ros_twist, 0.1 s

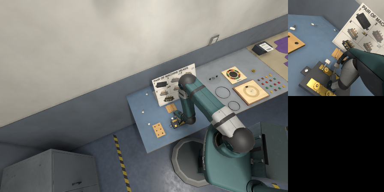R 320 -221 45, 6 8 -99, 62 -78 -3, 25, tips 16 20 107, 17 74 107, 6 45 63. Base. Camera 337 203 1205, 25 -43 -87, -95 -29 -13

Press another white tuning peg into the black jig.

twist: {linear: {x: -0.004, y: -0.004, z: 0.005}, angular: {x: 0.00, y: 0.00, z: 0.00}}
gripper: {position: 0.009}
thumb: {thumb_x: 0.000, thumb_y: 0.000, thumb_z: 0.000}
index: {index_x: 0.000, index_y: 0.000, index_z: 0.000}
middle: {middle_x: 0.000, middle_y: 0.000, middle_z: 0.000}
cmd_vel: {linear: {x: 0.000, y: 0.000}, angular: {z: 0.00}}
